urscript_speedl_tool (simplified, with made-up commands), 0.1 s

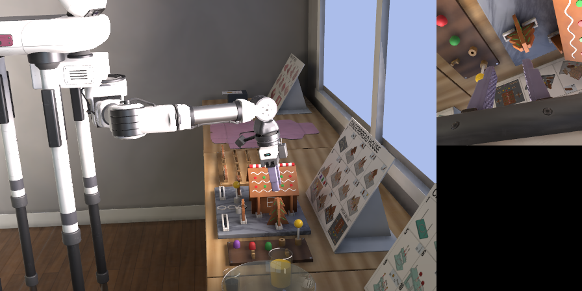R 144 574 1451, 16 99 -3, 20 -1 98, 37. Base. Camera 1529, -1 30 95, 100 4 0

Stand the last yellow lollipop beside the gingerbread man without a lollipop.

speedl(in_tool([-0.140, -0.167, 0.066, -0.04, 0.01, 0.24]), a=5)
rq_move(170)
set_base([0.000, 0.000, 0.00])
